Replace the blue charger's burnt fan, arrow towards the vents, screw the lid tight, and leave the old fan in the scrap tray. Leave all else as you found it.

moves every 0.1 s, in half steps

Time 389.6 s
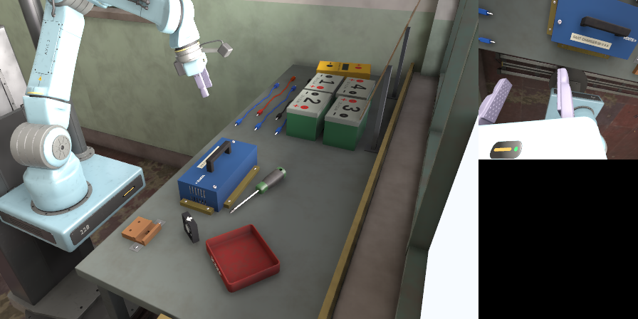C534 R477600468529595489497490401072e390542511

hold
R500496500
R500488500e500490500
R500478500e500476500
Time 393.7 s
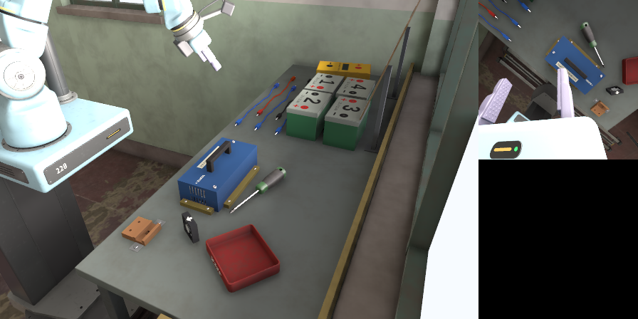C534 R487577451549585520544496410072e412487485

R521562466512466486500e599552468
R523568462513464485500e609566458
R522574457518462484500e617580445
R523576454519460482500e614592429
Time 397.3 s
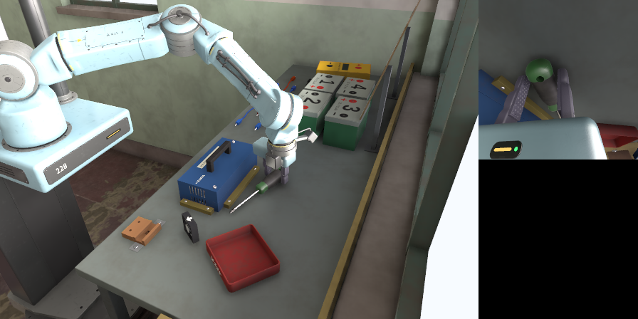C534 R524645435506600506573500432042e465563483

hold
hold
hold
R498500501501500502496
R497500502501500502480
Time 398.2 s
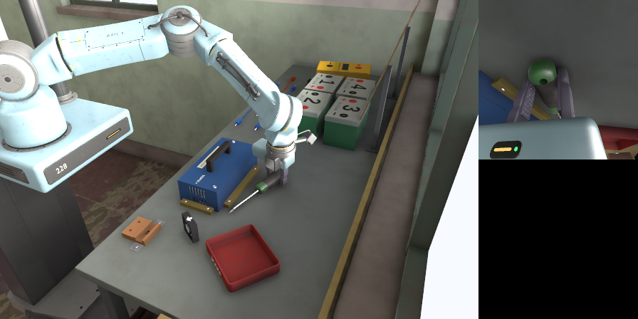C534 R524646435505600506573500432031e465563483

hold
R500496500
R500478500
R500454500500504497500
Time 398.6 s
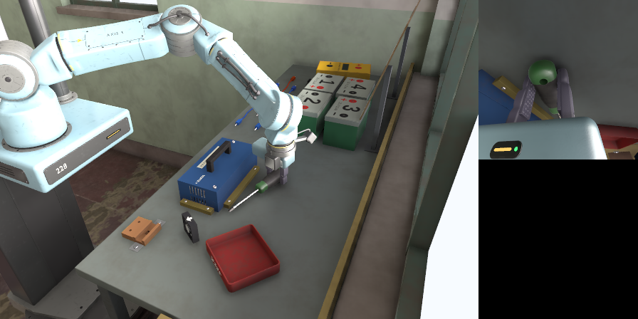C534 R524644435505600506573500432031e465562483

R500434500507516492500
R499426498513530487500
R498420497515540481500
R498416497514546476500
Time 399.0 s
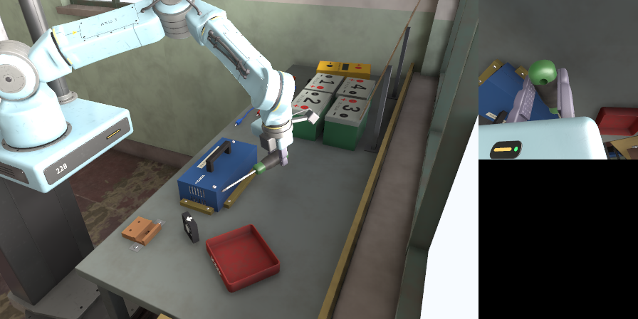C534 R524629435517598512559499419031e462550485

R496416498514550476500
R495422496514554476500e472446529
R498434481510552474500e477460526
R500448464508550471500e483478521
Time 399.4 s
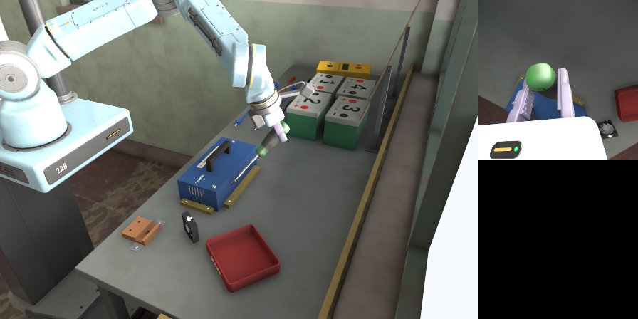C534 R523612433541591510525500403030e457539490

R504470446505550471500e495502514
R509484430499550470500e506522505
R509494420495548471500e511530501
R507498418495548471500e511522491
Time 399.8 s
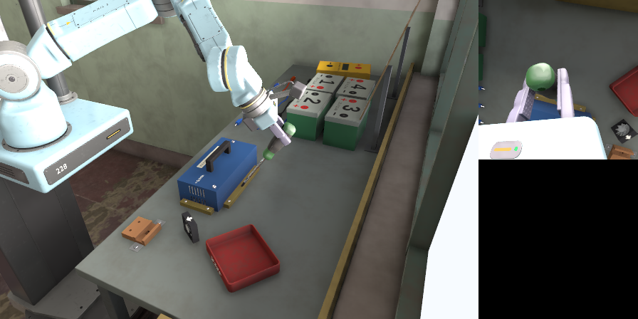C534 R525607418561579492487500401030e457541492

R508500415492548471500e510514487
R506506419489546473500e511520489
R499530447491532482500e511524491
R491554479494516492500e510522490
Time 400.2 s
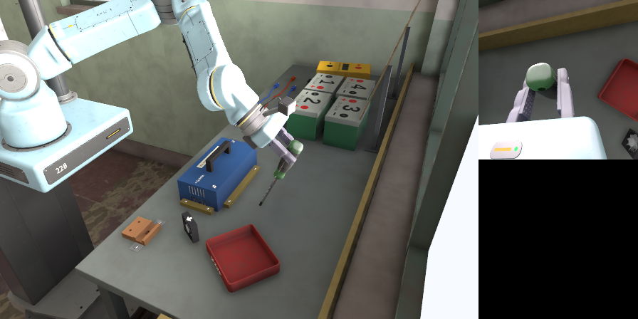C534 R526609403568566468457500410030e459545489

R489556496e507516492
R492542503e506518498
R496526505e504518502
R500512503
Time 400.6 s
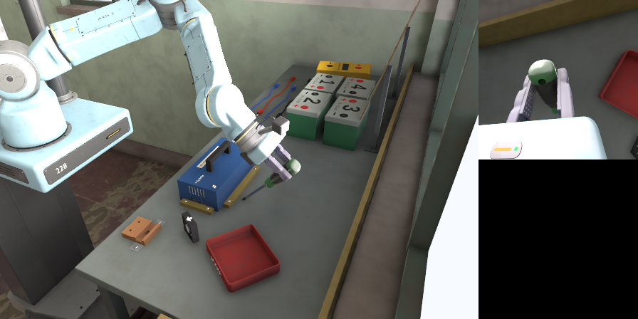C534 R524618402567565465454500411030e460548488

hold
hold
R491504507504500505500
R478504514507500512500
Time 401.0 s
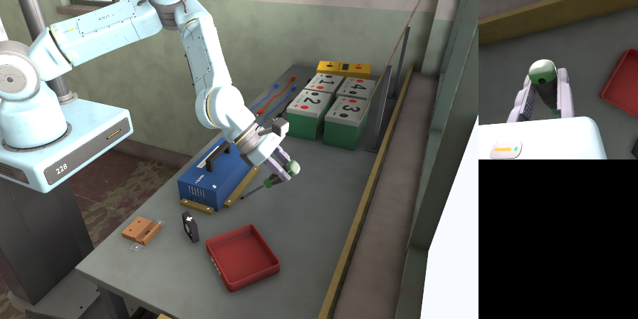C534 R523619403567566466454500411030e460547488

R468490517510500520500
R460478521515498529500
R455478520516496533500
R456482522515496536500
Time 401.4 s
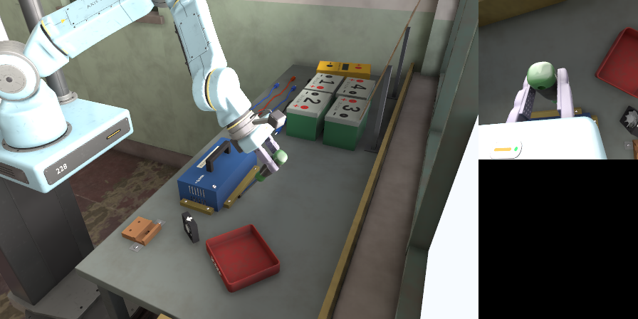C534 R516614407555579473454501411030e456531483

R457486523515498536500e483460488
R456486522518500536500e490480500
R454488523519500538500e493486498
R453490524519500538500e495490496
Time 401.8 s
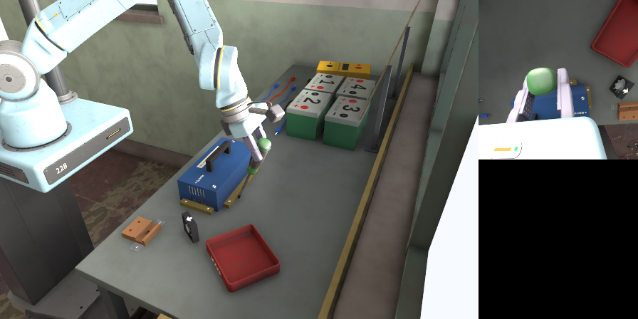C534 R509611411537591482454501411030e452524481

R453494524518500536500e498494494
R453496524517498538500e500496490
R454500523518498536500
R458502520516500533500
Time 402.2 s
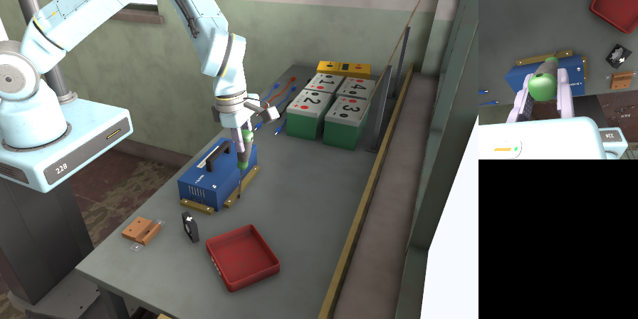C534 R498608416511599495455501411030e451522480

R470504513511500524500
R486506505505500514500
hold
R496506501501500507504
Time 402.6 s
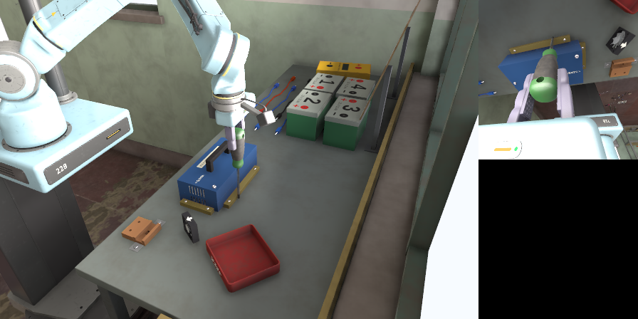C534 R495608418503600499454501411029e451522479

hold
hold
R496506501
R492506503501498504500
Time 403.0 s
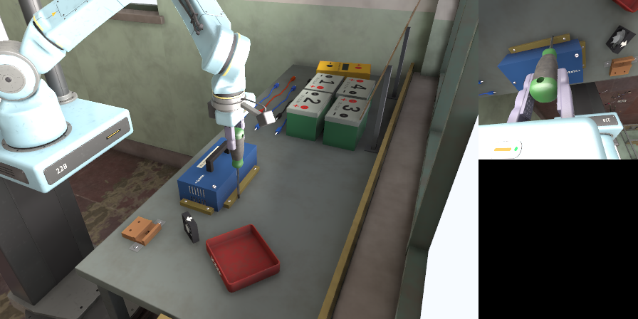C534 R495608418502600500454501411029e452522479

R492506503
hold
hold
R505498496501500504490
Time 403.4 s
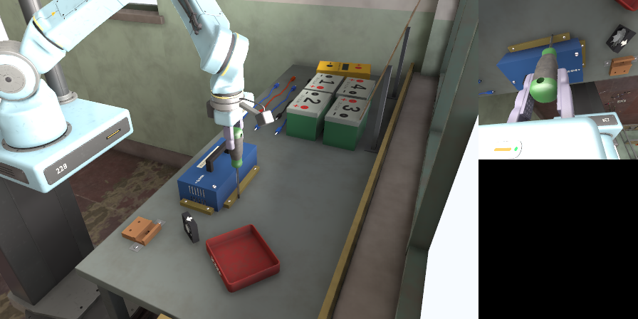C534 R494608418502600500454501411029e451521480

R509492493
R514486492
R514484492
R508490497
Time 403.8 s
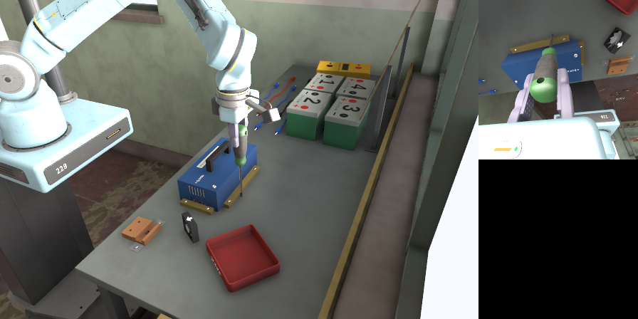C534 R497605417500600500454500411029e452522478

R503496498
hold
hold
R497488502499500498500
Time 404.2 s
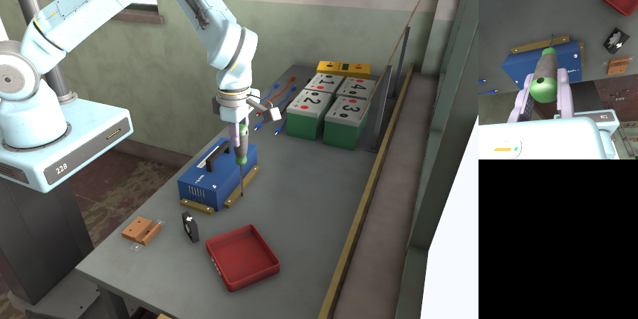C534 R497605416500600500454500411029e452522478

R495476504498502497500
R495466506498510497500e483476511
R492458506498526497500
R484440502499552498500
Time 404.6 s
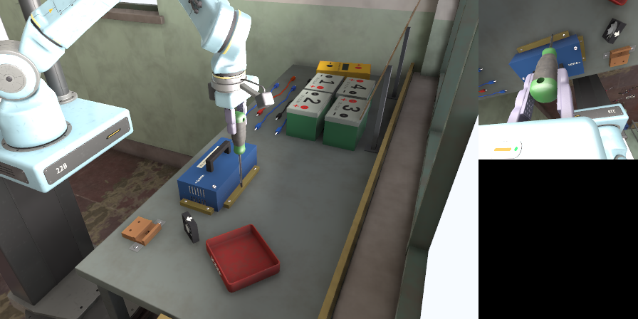C534 R495596417503600498442500419029e449518480

R473432501500578500500
R444456490500588500500
R421488480500586500500e504528538
R437508483500568500500e523556536
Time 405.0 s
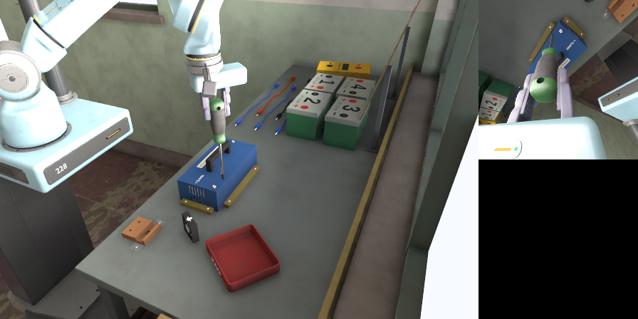C534 R482588415502600497405501469029e447520488

R463518491500550500500e526562528
R487514500498526501500
hold
hold
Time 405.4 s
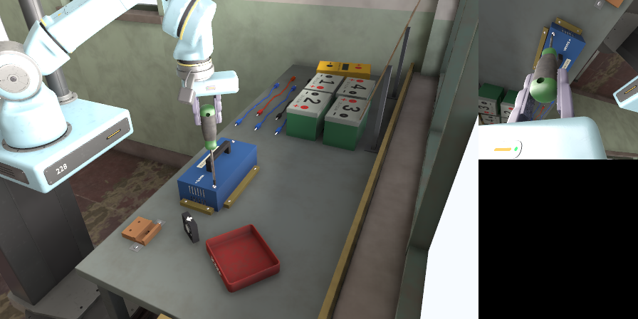C534 R480591415501600496401500485029e450528493

hold
R498502501
R498506501
R498514501
R500518500
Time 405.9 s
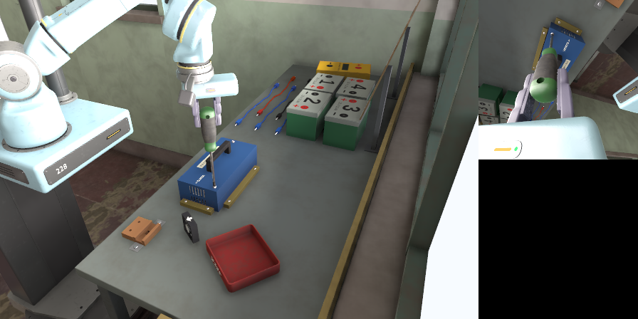C534 R479592415501600496401500485029e451529493

R500516500
R503516498501494502500
R502516493501460502500
R504516489501432502500
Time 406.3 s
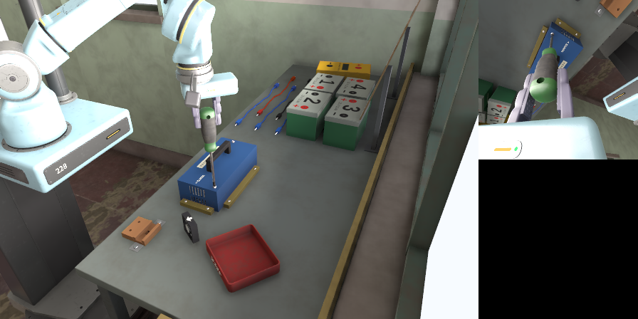C534 R479592414501600497406500466029e450527491

R502516493500450500500
R502516499500482500500
hold
hold
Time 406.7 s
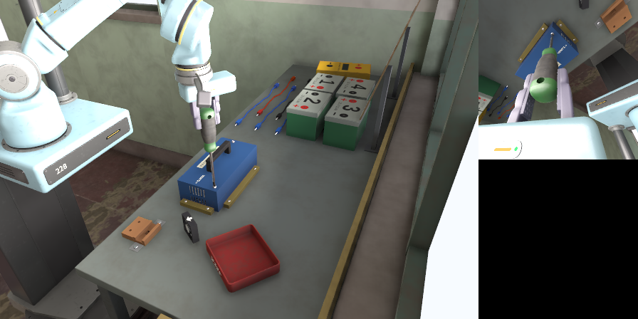C534 R479592413502600497412500452029e449523489

R504516499
R503516498500492500500
R505516494500454500500e494478479
R509516488500414500500e485456464
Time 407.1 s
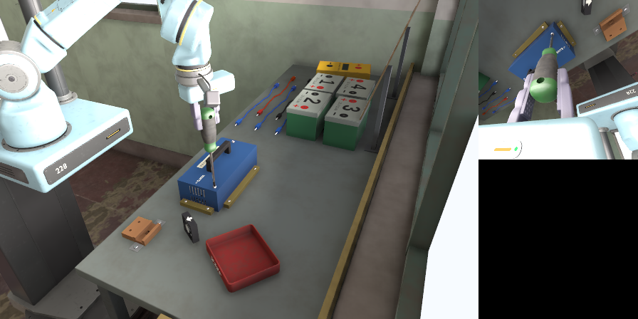C534 R480592412502600498425500434029e448521487

R511516489500394500500e482452454
R514516489500390500500e481454449
R514516495499392498500e482460451
R513516497499400498500e483468455
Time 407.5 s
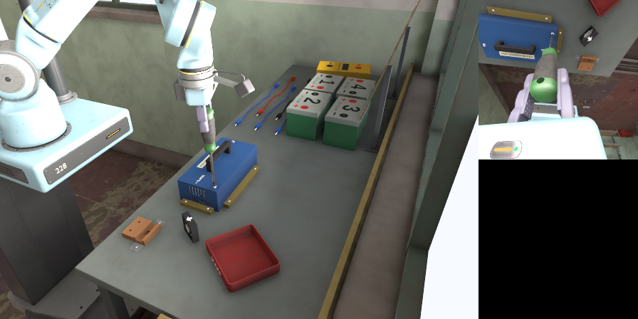C534 R482592410504600500487501401029e443509476

R512516499500438500500e494486472
R508516501498476501500e501500489
Re503504500
hold
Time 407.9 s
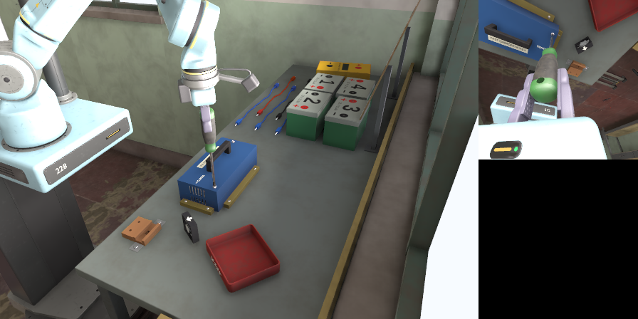C534 R483592410503600501515500401029e442506472

R501512502
R501500502
R502486499500506500500
R496484501500544500500
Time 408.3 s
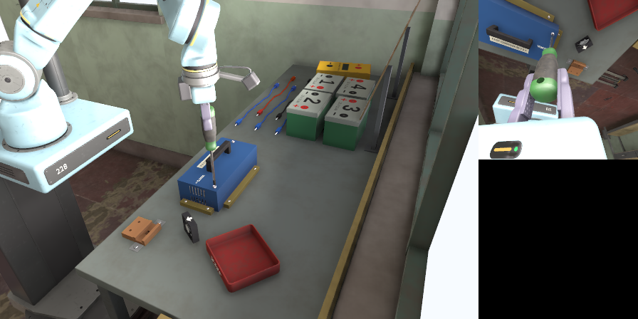C534 R483590410503600501509500400029e441506473

R490494503500582500500
R488502507500598500500e521538547
R488502507500602500500e523542546
R489502509500602500500e524550547
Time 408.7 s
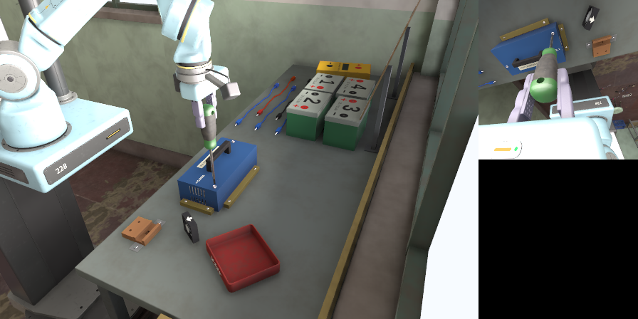C534 R480590411503600498439501421029e445514482

R495504514498604501500e526558546
R495502514498604501500
R496500511500594500500
R499502508500560500500
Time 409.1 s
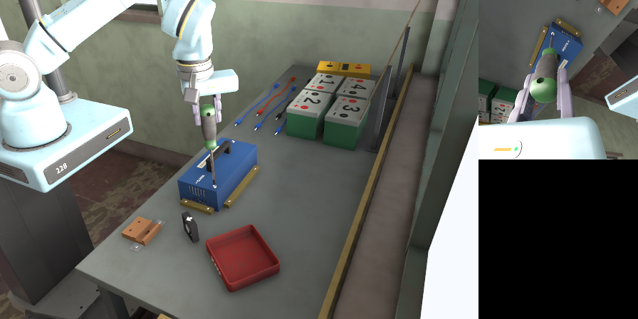C534 R479590414501600497403500476029e450527491

R500502503500522500500
hold
hold
R500514500
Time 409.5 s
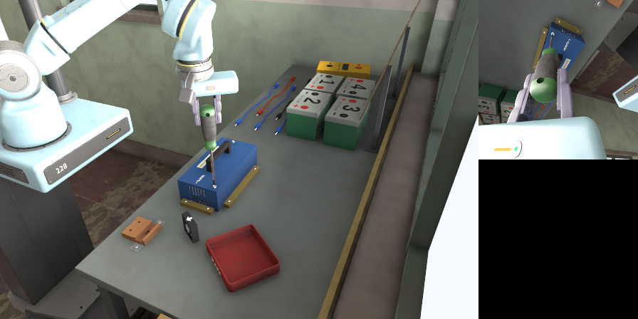C534 R479591414501600497401500485029e451529492

R500524500
R500518500
hold
R501514502
hold
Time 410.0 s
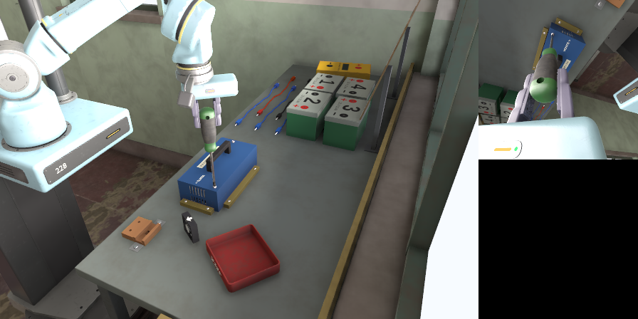C534 R479592414501600497401501485029e452530492

R503514500500490503500
R502512493501450502500
R501510489500406500500e480442465
R505508486500384500500e473430452
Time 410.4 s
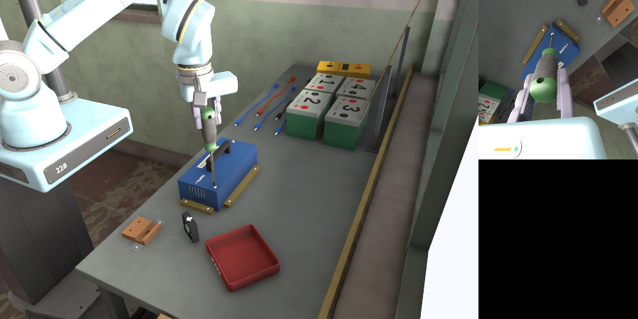C534 R479592413502600497413500451029e449523489

R509508485501380502500e475436446
R512508486501380502500e476442440
R511508491500380500500e477450442
R514508495500380500500e477456444
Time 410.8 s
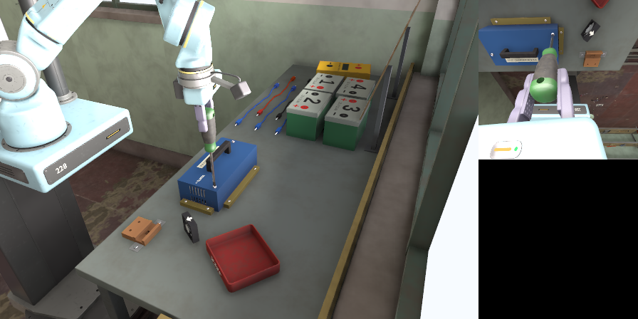C534 R481592410504600499473500404029e443510477

R516508498498380501500e479464443
R517508502498378501500e480470445
R516508505498380501500e484474449
R515508509498380501500e484478454
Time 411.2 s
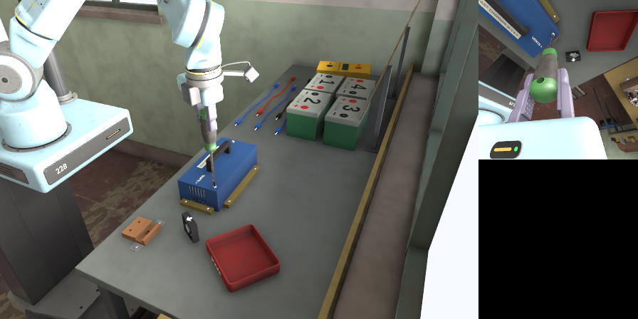C534 R485592411503600502567500426029e439502466

R512508509500380500500e484482457
R509508511500380500500e485484461
R507508512500380500500e485484464
R501506514499388498500
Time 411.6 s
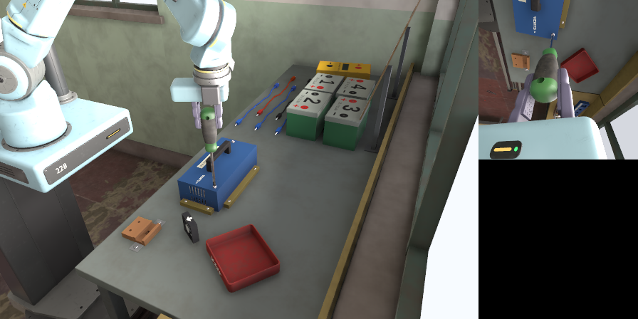C534 R487592413499600504600500505029e435498457

R498506514499390498500
R497506512499396498500
R497506510500396500500
R493506511499396498500
